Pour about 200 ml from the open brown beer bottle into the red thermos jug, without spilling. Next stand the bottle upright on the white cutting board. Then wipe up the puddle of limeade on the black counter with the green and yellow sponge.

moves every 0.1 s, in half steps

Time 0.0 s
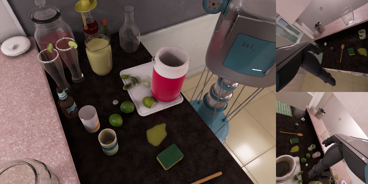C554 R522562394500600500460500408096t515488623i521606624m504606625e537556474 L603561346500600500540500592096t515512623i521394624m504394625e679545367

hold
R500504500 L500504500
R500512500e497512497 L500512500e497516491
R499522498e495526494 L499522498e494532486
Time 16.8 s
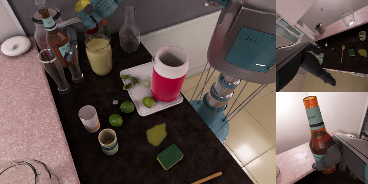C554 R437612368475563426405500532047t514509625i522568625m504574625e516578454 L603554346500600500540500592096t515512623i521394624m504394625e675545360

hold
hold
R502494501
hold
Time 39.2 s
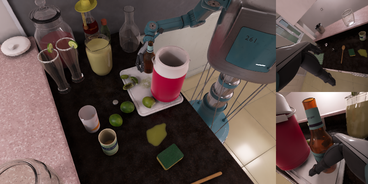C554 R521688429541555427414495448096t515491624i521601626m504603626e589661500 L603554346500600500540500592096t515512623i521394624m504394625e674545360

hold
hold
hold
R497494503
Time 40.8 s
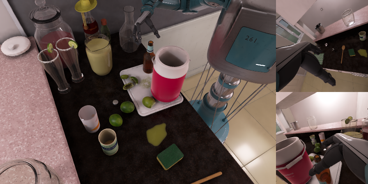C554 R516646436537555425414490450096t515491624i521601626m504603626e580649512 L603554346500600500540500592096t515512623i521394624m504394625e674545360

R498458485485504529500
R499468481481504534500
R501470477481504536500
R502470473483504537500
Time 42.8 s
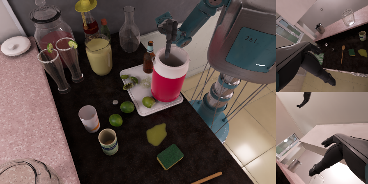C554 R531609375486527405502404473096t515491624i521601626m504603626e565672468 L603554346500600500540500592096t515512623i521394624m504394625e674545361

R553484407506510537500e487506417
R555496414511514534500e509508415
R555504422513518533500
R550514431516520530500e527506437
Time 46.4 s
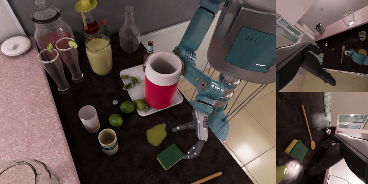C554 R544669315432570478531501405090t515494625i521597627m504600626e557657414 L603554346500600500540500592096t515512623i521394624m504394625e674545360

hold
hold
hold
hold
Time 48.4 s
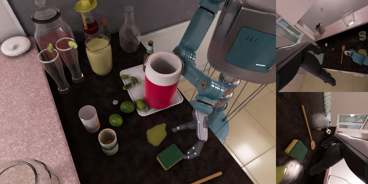C554 R544669315432570478531501405090t515494625i521598627m504600626e557657414 L603554346500600500540500592096t515512623i521394624m504394625e674545360

hold
hold
hold
hold
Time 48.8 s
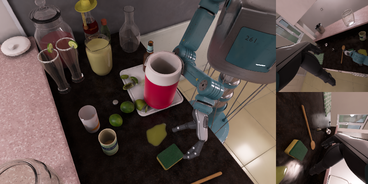C554 R544669315432570478531501405090t515494625i521597627m504600626e557657414 L603554346500600500540500592096t515512623i521394624m504394625e674545360

hold
hold
hold
hold
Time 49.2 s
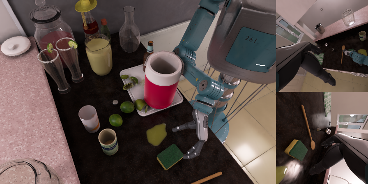C554 R544669315432570478531501405090t515494625i521597627m504600626e557657414 L603554346500600500540500592096t515512623i521394624m504394625e674545360

hold
hold
hold
hold
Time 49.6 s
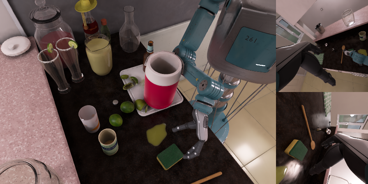C554 R544669315432570478531501405090t515494625i521597627m504600626e557657414 L603554346500600500540500592096t515512623i521394624m504394625e674545360

hold
hold
hold
hold
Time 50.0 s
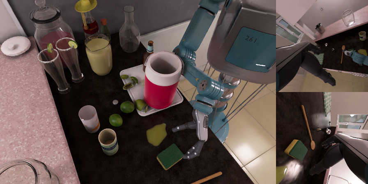C554 R544669315432570478531501405090t515494625i521597627m504600626e557657414 L603554346500600500540500592096t515512623i521394624m504394625e674545360

hold
hold
hold
hold
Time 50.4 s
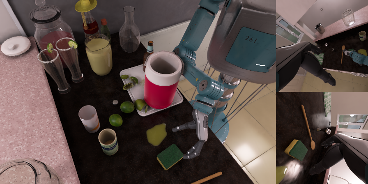C554 R544669315432570478531501405090t515494625i521597627m504600626e557657414 L603554346500600500540500592096t515512623i521394624m504394625e674545360

hold
hold
hold
hold
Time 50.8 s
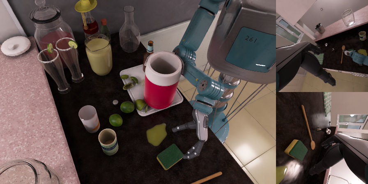C554 R544669315432570478531501405090t515494625i521597627m504600626e557657414 L603554346500600500540500592096t515512623i521394624m504394625e674545360

hold
hold
hold
hold
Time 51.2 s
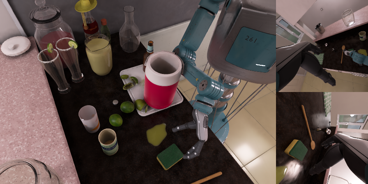C554 R544669315432570478531501405090t515494625i521597627m504600626e557657414 L603554346500600500540500592096t515512623i521394624m504394625e674545360

hold
hold
hold
hold
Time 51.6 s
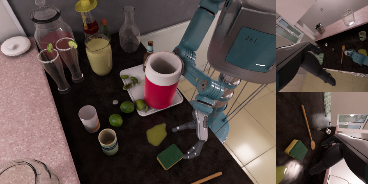C554 R544669315432570478531501405090t515494625i521597627m504600626e557657414 L603554346500600500540500592096t515512623i521394624m504394625e674545360

hold
hold
hold
hold
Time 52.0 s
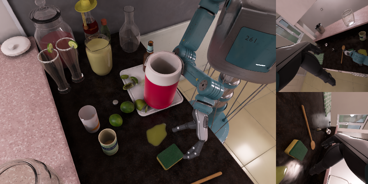C554 R544669315432570478531501405090t515494625i521597627m504600626e557657414 L603554346500600500540500592096t515512623i521394624m504394625e674545360

hold
hold
hold
hold
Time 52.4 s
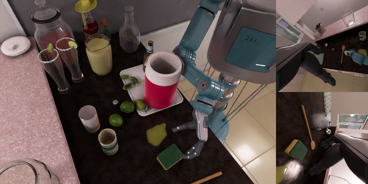C554 R544669315432570478531501405090t515494625i521597627m504600626e557657414 L603554346500600500540500592096t515512623i521394624m504394625e674545360

hold
hold
hold
hold
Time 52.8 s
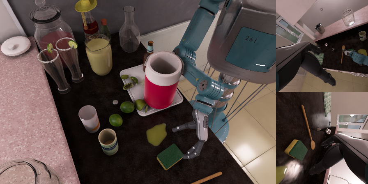C554 R544669315432570478531501405090t515494625i521597627m504600626e557657414 L603554346500600500540500592096t515512623i521394624m504394625e674545360

hold
hold
hold
hold
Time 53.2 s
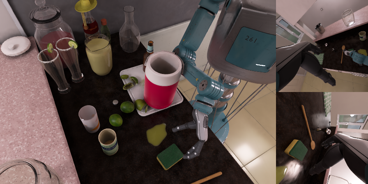C554 R544669315432570478531501405090t515494625i521598627m504600626e557657414 L603554346500600500540500592096t515512623i521394624m504394625e674545360

hold
hold
hold
hold
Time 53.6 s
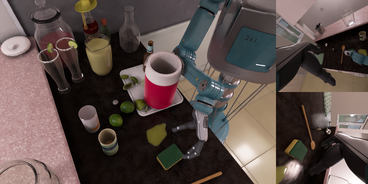C554 R544669315432570478531501405090t515494625i521597627m504600626e557657414 L603554346500600500540500592096t515512623i521394624m504394625e674545360

hold
hold
hold
hold
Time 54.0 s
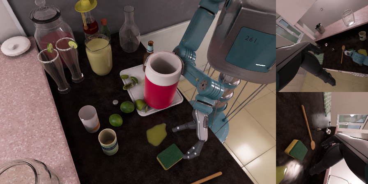C554 R544669315432570478531501405090t515494625i521597627m504600626e557657414 L603554346500600500540500592096t515512623i521394624m504394625e674545360

hold
hold
hold
hold
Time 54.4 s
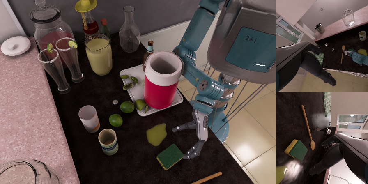C554 R544669315432570478531501405090t515494625i521598627m504600626e557657414 L603554346500600500540500592096t515512623i521394624m504394625e674545360

hold
hold
hold
hold
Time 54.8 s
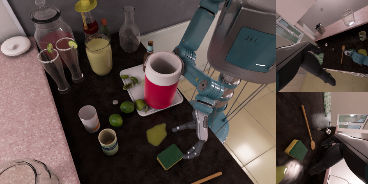C554 R544669315432570478531501405090t515494625i521597627m504600626e557657414 L603554346500600500540500592096t515512623i521394624m504394625e674545360

hold
hold
hold
hold
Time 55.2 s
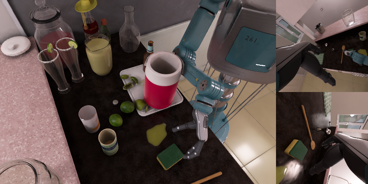C554 R544669315432570478531501405090t515494625i521597627m504600626e557657414 L603554346500600500540500592096t515512623i521394624m504394625e674545360

hold
hold
hold
hold
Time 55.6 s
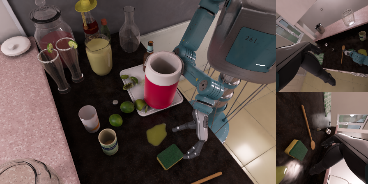C554 R544669315432570478531501405090t515494625i521598627m504600626e557657414 L603554346500600500540500592096t515512623i521394624m504394625e674545360

hold
hold
hold
hold
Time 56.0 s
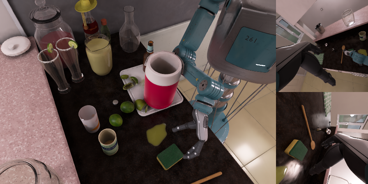C554 R544669315432570478531501405090t515494625i521597627m504600626e557657414 L603554346500600500540500592096t515512623i521394624m504394625e674545360

hold
hold
hold
R499504498502498501500
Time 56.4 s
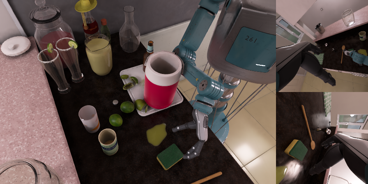C554 R544669315432570478531501405090t515494625i521598627m504600626e557657414 L603554346500600500540500592096t515512623i521394624m504394625e674545360

R496518493506490500500
R493534489511484499500
R490534491511484499500
R493520494
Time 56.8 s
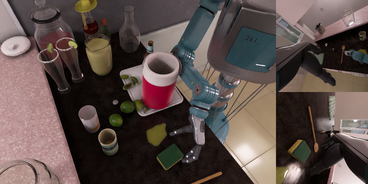C554 R543675313434572477540507409090t515494625i521598627m504600626e555656414 L603554346500600500540500592096t515512623i521394624m504394625e674545360

hold
hold
hold
hold
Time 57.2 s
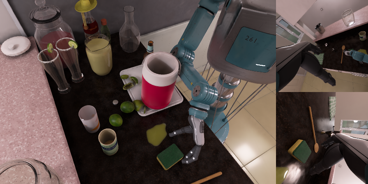C554 R543675313435572476540507409090t515494625i521598627m504600626e555655413 L603554346500600500540500592096t515512623i521394624m504394625e674545360

hold
hold
hold
hold
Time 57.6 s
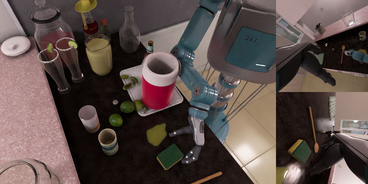C554 R543675313435572476540507409090t515494625i521598627m504600626e555655413 L603554346500600500540500592096t515512623i521394624m504394625e674545360

R500498500
R500490500e498488501 L499490502e499490502
R500474500e498472501 L501476502e501476504
R498458501e499458502 L501460502e500462508
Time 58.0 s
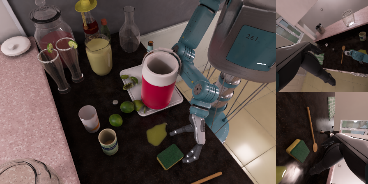C554 R543672312435572476540507409090t515494625i521598627m504600626e554653413 L603551346500600500540500592096t515512623i521394624m504394625e674543361

R499448502e500452500 L499450502e497456511
R500446500e500450500 L500446500e496454513
R500454500e500452500 L500452500e497456510
R500462500e501456502 L498460499e501458504
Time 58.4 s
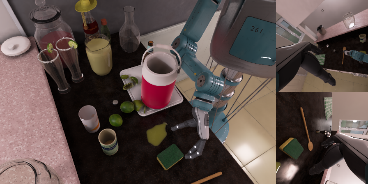C554 R543662313435572476540507409090t515494625i521598627m504600626e554643413 L603541346500600500540500592096t515512623i521394624m504394625e674533363

R500462500e501456502 L498462499e501460502
R500460500e501456502 L500460500e501460502
R500460500e502456501 L501460498e501460502
R500460500e502456501 L501460498e501460502
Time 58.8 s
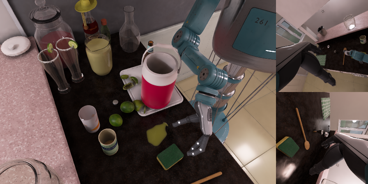C554 R543652313435572476540507409090t515494625i521598627m504600626e555633414 L603531346500600500540500592096t515512623i521394624m504394625e674525364

R500464500e502456501 L501462498e502460501
R500472500e503458503 L498472499e504462495
L498486499e504478493
hold
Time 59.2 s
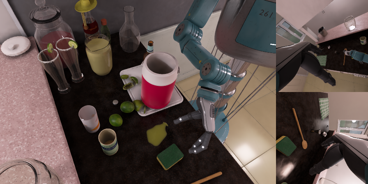C554 R543648313435572476540507409090t515494625i521598627m504600626e555625414 L603527346500600500540500592096t515512623i521394624m504394625e675517363

L501502498
hold
hold
R500498500
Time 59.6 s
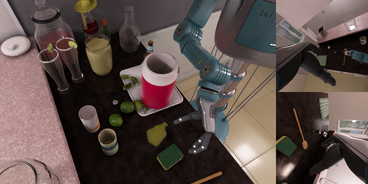C554 R543648313435572476540507409090t515494625i521598627m504600626e555626414 L603527346500600500540500592096t515512623i521394624m504394625e675518363

hold
hold
hold
hold
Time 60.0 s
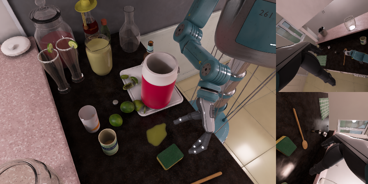C554 R543648313435572476540507409090t515494625i521598627m504600626e555626414 L603527346500600500540500592096t515512623i521394624m504394625e675518363

hold
hold
hold
hold
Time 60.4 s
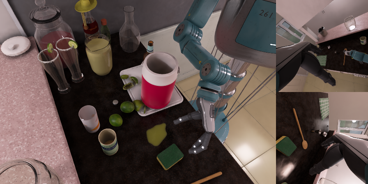C554 R543648313435572476540507409090t515494625i521598627m504600626e555626414 L603527346500600500540500592096t515512623i521394624m504394625e675518363

hold
hold
hold
hold
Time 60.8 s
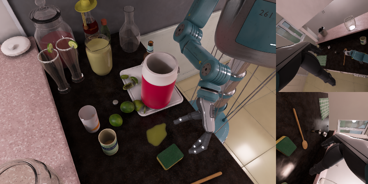C554 R543648313435572476540507409090t515494625i521598627m504600626e555626414 L603527346500600500540500592096t515512623i521394624m504394625e675518363

hold
hold
hold
hold
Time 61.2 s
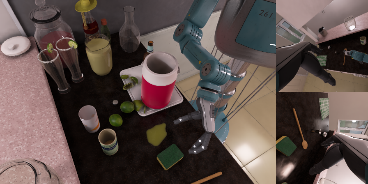C554 R543648313435572476540507409090t515494625i521598627m504600626e555626414 L603527346500600500540500592096t515512623i521394624m504394625e675518363

hold
hold
hold
hold
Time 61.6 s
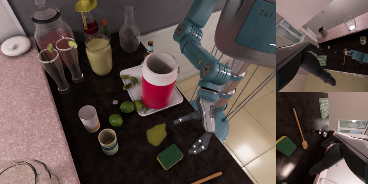C554 R543648313435572476540507409090t515494625i521598627m504600626e555626414 L603527346500600500540500592096t515512623i521394624m504394625e675518363

hold
hold
hold
R500512500
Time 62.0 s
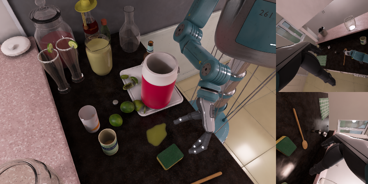C554 R543648313435572476540507409090t515494625i521598627m504600626e555626414 L603527346500600500540500592096t515512623i521394624m504394625e675518363

R500524500499500502500
R499542498
R497556497499502502500
R496578499499502502500
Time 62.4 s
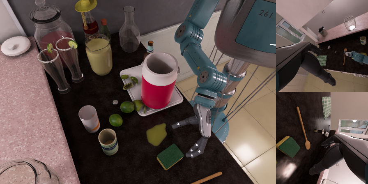C554 R543656312434571477540507408090t515494625i521598627m504600626e557628415 L603527346500600500540500592096t515512623i521394624m504394625e675518363

R496592499499502504500
R495602496499502504500
R493608496499502502500
R489602495499502502500
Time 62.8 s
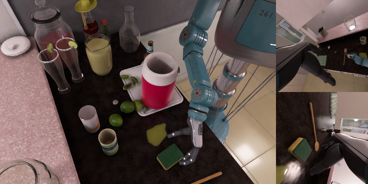C554 R541679312432570478538508408090t515494625i521598627m504600626e562630415 L603527346500600500540500592096t515512623i521394624m504394625e675518363

R485592494t500502500i500504499m500498500
R485574495t500504500i500502499m500496500
R489560497
R492540498i500498499
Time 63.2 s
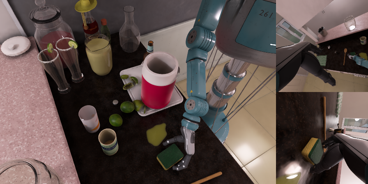C554 R538694311431569478537507408085t515498625i521599626m504596626e568627408 L603527346500600500540500592096t515512623i521394624m504394625e675518363

R498526499i500497500
R499514502t500499500i500498500
Rt500504501m500498500
Rt500501500m500499500
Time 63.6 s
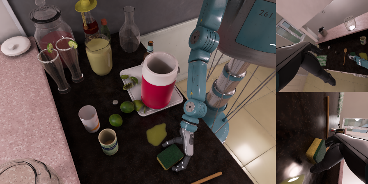C554 R538696311431569478537507408081t515499625i521597626m504595626e570625405 L603527346500600500540500592096t515512623i521394624m504394625e675518363

Rt500502500i500499500
Rt500511501i500493501m500497500
Rt500502500i500497500m500495500
Rt500505499i500493499m500490499
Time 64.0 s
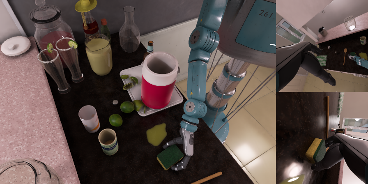C554 R538696311431569478537507408072t515505626i521592626m504592626e570625405 L603527346500600500540500592096t515512623i521394624m504394625e675518363

Rt500505499i500493499m500488500
Rt500508499i500491499m500488500
Rt500510500i500488500m500490500
Rt500510500i500495500m500495500
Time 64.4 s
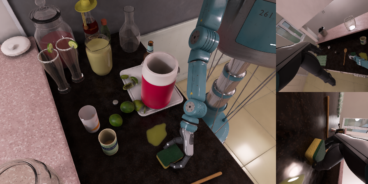C554 R538696311431569478537507408057t516510624i521582625m504580626e570625405 L603527346500600500540500592096t515512623i521394624m504394625e675518363

Rt500504500i500495500m500495500
Rt500501500i500498500m500498500
Rt500512498i500490499m500494498
Rt501525496i500483497m500491497
